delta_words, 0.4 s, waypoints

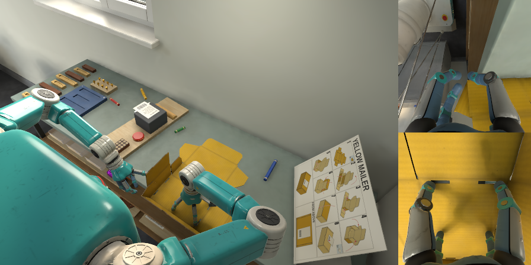R 1 887 460, 0 100 0, -98 0 -20, 126, tips 0 -73 123, 73 0 123, 0 73 123, -73 0 123. L -228 868 522, 46 85 -26, -9 34 94, 20, tips 0 17 123, 17 0 123, 0 -17 123, -99 0 106. Base. Camera 1699, 2 72 70, 100 -3 0

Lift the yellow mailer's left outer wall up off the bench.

R down 6 near 1 tipaway 0 close 9t500502501i495500502m500498501r502500502 L left 4 up 1 away 5 tipaway 0 open 1t500500500i500500500m500500500r499500499 B500500500
